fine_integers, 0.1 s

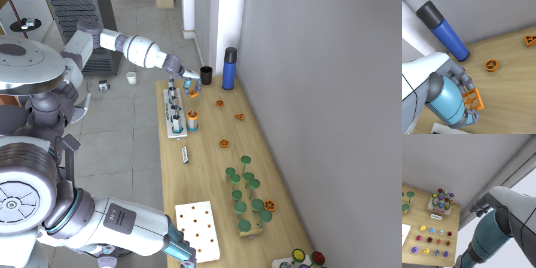R 406 -500 1446, 0 0 -100, 96 -27 0, 119, tips 21 -14 152, 30 130 154, 6 130 155. L 614 576 965, 1 0 -100, -84 -54 -1, 40, tips 21 -26 153, 34 -86 155, 9 -88 154. Base. Camera 473 -688 1931, 10 68 -72, 99 -15 0
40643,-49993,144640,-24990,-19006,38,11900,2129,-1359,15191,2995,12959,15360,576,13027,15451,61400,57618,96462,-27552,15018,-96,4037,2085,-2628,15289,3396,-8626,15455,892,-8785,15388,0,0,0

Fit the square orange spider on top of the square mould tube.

40647,-49949,144661,-25003,-19013,53,11900,2124,-1353,15192,2996,12954,15362,572,13023,15453,58672,61051,99462,-26514,16790,-100,2572,2211,-4012,15011,3304,-7821,15258,872,-8230,15231,-2,17,-1
